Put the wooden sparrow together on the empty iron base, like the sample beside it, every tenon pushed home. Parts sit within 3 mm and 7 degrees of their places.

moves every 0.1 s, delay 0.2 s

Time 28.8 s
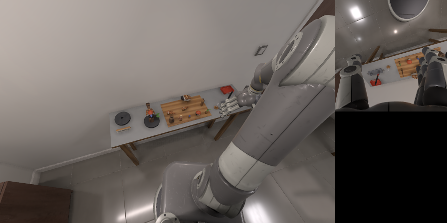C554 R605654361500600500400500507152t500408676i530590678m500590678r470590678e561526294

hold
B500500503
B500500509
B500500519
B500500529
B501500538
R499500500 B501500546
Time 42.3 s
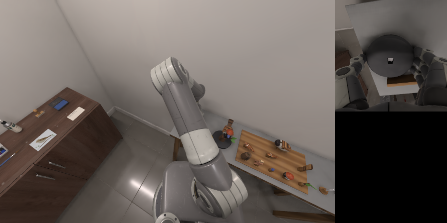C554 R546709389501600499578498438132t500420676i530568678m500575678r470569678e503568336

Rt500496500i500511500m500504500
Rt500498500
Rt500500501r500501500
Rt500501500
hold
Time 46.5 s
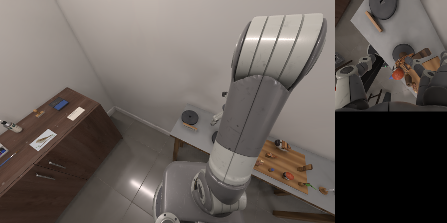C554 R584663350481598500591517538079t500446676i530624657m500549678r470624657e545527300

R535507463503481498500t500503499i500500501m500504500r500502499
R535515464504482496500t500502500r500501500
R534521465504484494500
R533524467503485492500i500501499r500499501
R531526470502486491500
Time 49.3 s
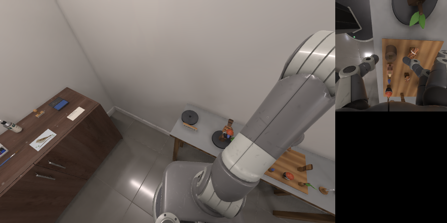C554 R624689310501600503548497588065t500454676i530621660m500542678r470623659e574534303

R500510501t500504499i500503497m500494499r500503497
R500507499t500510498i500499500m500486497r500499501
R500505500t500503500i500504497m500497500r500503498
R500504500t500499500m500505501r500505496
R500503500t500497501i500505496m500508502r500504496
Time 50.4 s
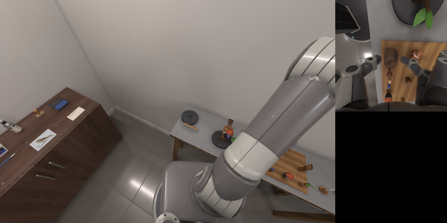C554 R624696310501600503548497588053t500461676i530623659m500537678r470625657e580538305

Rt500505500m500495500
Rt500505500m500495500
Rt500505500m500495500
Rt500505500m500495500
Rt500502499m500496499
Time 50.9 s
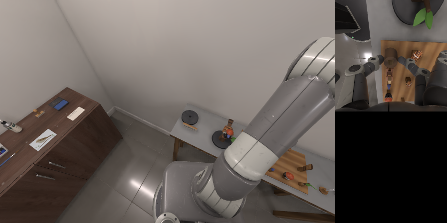C554 R624696310501600503548497588036t500469676i530623659m500529678r470625657e580538305

Rt500506498i500499501m500488496r500495504
Rt500511496i500495504m500481493r500493506
Rt500513496i500491507m500479493r500492506
R500499500t500514496i500492507r500492506
R500497500i500492506r500492506
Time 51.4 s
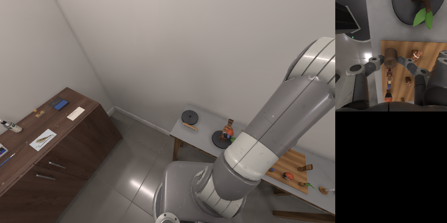C554 R624696310501600503548497588032t500471676i530621660m500526678r470621660e580538305

R500495500i500492505m500480493r500492505
R500492500t500513496i500495503r500492505
R500489500r500492505
R500488500i500504498r500492505
R500489500r500492504
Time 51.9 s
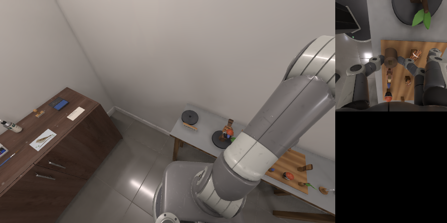C554 R624694311501600503548497588031t500472675i530604673m500526678r470608669e579537304

R500493500r500491504
R500497500
Ri500499500r500496502
hold
R500499500i500497501
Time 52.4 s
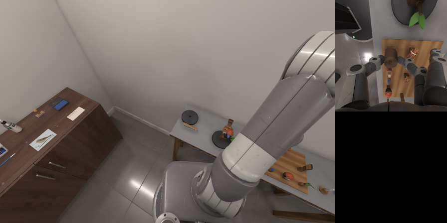C554 R624689311501600503548497588031t500472675i530607671m500526678r470597675e575534303

R498495501i500495503
R495489502499500502500i500494503
R488480505496501504500
R481473508493502506500
R473467511489504507500i500496502m500479493e469491499
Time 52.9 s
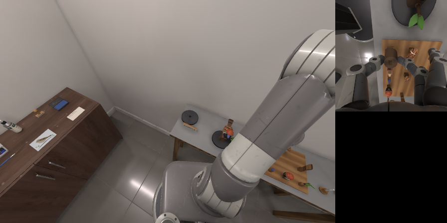C554 R623687311500600502548498588031t500472675i530602673m500526678r470594676e573533302

R469463512486505506500e468491496
R469461513484506504500
R467463515483506503500
R464466520483508501500
R462470524484511499500
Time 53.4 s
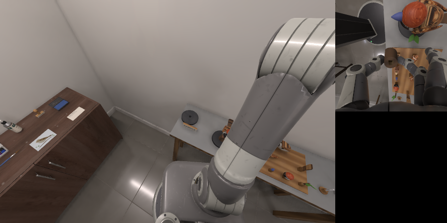C554 R609668316490598483554520582031t500472675i530596676m500526678r470594676e555528300

R460478530487515496500
R458488535490519493500
R458499538494521491500
R459507540497522490500
R462514540500524490500
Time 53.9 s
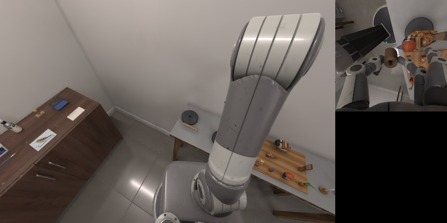C554 R588654330488592462573534559031t500472675i530596676m500526678r470594676e542528303

R465519541503525490500
R467522541505525489500
R469524540506525489500e470517517
R471526540507526490500
R473527540508527490500
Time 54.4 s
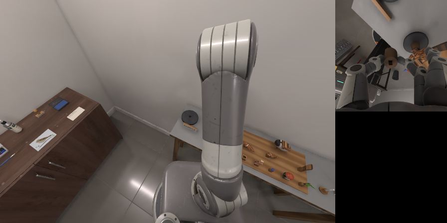C554 R568662353491594467597516519031t500472675i530596676m500526678r470594676e529535313

R475528540509527490500
R476529539510527491500
R479529538511527491500
R482528536511526492500
R486524529510522494500
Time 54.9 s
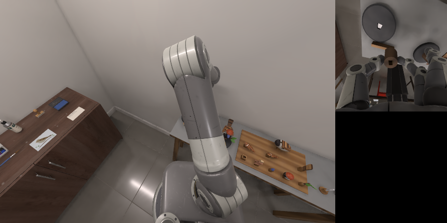C554 R553677375497598483595498470031t500472675i530596676m500526678r470594676e512548323

R491520522508517495500
R496517512506510497500
R499515505
R500509501
R501503500
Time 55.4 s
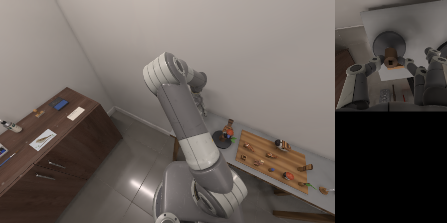C554 R546690389504600496577495437031t500472675i530596676m500526678r470594676e500560328

hold
hold
R500502499
R500504498
R500505498
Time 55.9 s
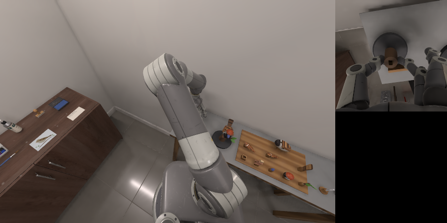C554 R546693389504600498577496437031t500472675i530596676m500526678r470594676e500561329

R501504499
R501504500
R500505500
R499506500
R500506500
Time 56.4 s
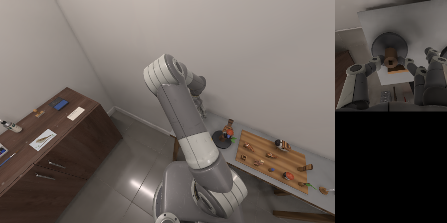C554 R546695389504600498577496437031t500472675i530596676m500526678r470594676e499562329

R500506500
R500505500
R500503500
hold
hold
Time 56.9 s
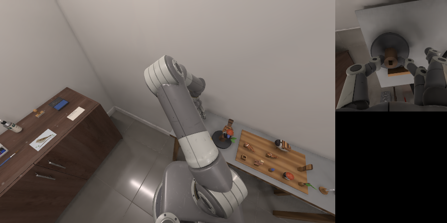C554 R546698389504600498577496437031t500472675i530596676m500526678r470594676e499564331

Rt500506498m500489497
Rt500501500m500499500
Rt500498500m500501500
Rt500497500m500502500
Rt500496500m500503500
Rt500492500i500508496m500507500r500509496
Rt500494500i500517490m500507500r500516491
Ri500517490r500517490
Ri500516489m500502500r500516489
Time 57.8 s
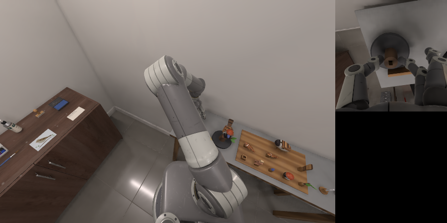C554 R546699389504600498577496437041t500467676i530598675m500531678r470596675e499564331

Rt500499500i500513490r500512492
R500495500i500509492r500509494
R500486500i500506495r500506495
R501478499t500505500m500494500r500505496
R503474496499500501500
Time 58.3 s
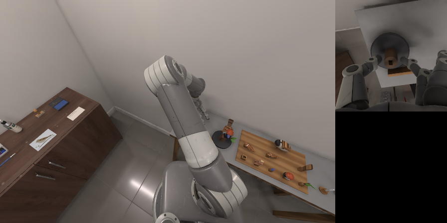C554 R546698389504600498577496437050t500463676i530621660m500536678r470620661e499564330

R509469489497500502500m500494500
R517464479495500504500t500505500m500494500
R524462470494500505500t500505500
R530463464494499507500t500501500m500499500
R533465462493499507500t500503499i500499501m500494498r500499501e529474487
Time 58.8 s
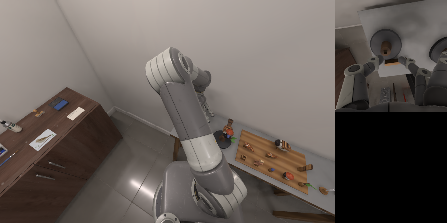C554 R550682384501600495577496437037t500468676i530625657m500529678r470625657e504553324

R535468460493498507500t500502500i500500499m500499500e529478487
R536471459495497507500t500503500i500499500m500494499r500499501e531479486
R538475458496496507500t500506498i500496503m500491497r500496504
R540479457497495507500t500500501i500505496m500502500r500500499
R542485458499494506500t500499501i500508493
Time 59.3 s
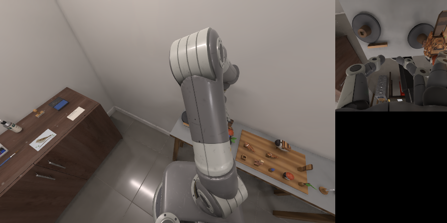C554 R567664363489598485580500439028t500472675i530621660m500524678r470624657e520538315

R543491457501493505500r500503497
R544497457502492503500i500503497m500503501
R544504458503493501500
R545510460503495500500
R546515462504497497500
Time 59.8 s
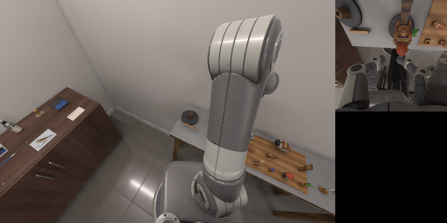C554 R590657339480597485586509450029t500472676i530625657m500525678r470625656e537530307

R547520464504498494500
R546523466504500492500
R546526467504501491500
R545528469504502490500
R544529470503502489500
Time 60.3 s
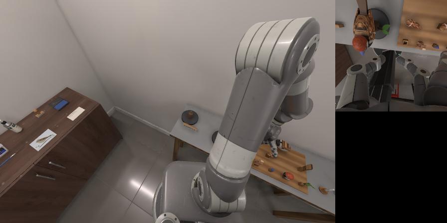C554 R615666319487599491589508455030t500472676i530624657m500526678r470625656e552532309

R539527474502502489500
R531523480502502491500
R520519487501502493500
R510516494
R503511499
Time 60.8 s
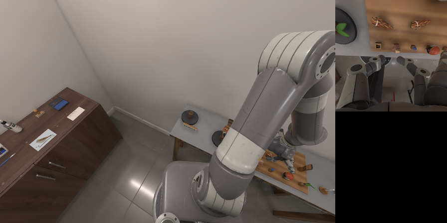C554 R637681303502600496588496453030t500472676i530624657m500526678r470625656e570538313

hold
R500500501501500499500
hold
R500500500
R501505499
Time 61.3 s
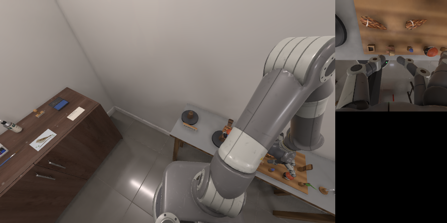C554 R640686302506600497587493452030t500472676i530624657m500526678r470625656e574540314

R503512498
R504516498
R503516499
R501513500
R500509500
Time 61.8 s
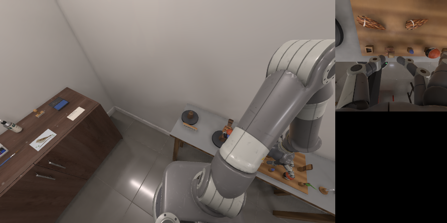C554 R641690301506600497588494452030t500472676i530624657m500526678r470625656e578543315

R500505499
hold
hold
Rt500505500m500496500
Rm500495500
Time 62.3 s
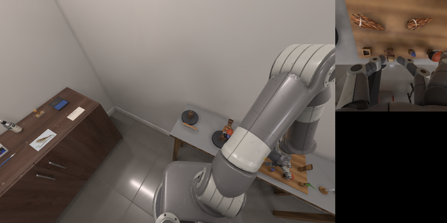C554 R641694301506600497587493452030t500472676i530624657m500526678r470625656e581545315

Rt500505500
Rt500505500m500495500
Rt500505500m500495500
Rt500505500m500495500
Rt500505500m500495500
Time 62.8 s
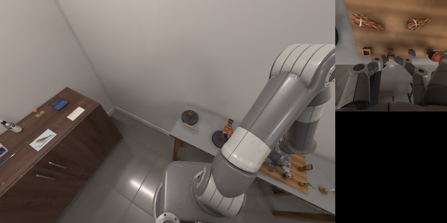C554 R641694301506600497587493452018t500479676i530624657m500519678r470625656e581545315

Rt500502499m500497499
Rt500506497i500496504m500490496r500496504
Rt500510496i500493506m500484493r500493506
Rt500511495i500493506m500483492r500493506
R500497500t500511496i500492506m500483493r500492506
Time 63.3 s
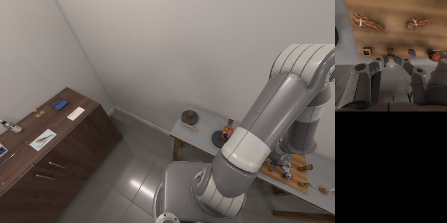C554 R641694301506600497587493452012t500482676i530623659m500516678r470623658e581545315

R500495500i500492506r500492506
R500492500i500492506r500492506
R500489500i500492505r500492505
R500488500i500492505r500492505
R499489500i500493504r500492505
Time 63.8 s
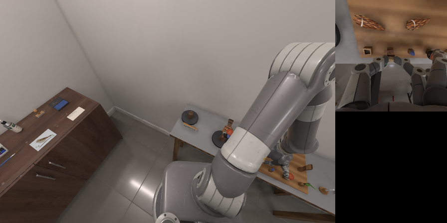C554 R641692301506600497587493452010t500482675i530611668m500516677r470611668e580544315

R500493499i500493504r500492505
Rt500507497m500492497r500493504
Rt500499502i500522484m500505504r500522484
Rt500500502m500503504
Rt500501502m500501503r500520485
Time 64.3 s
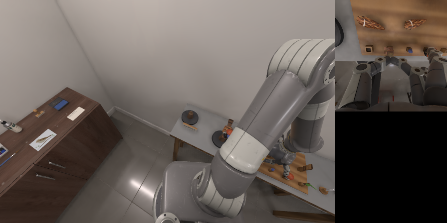C554 R641688301506600497587493452000t500488674i530601674m500507674r470600674e577542314

Rt500503501m500497501
Rt500490500m500511500
Rt500486500m500516500
Rt500486500m500515500
hold
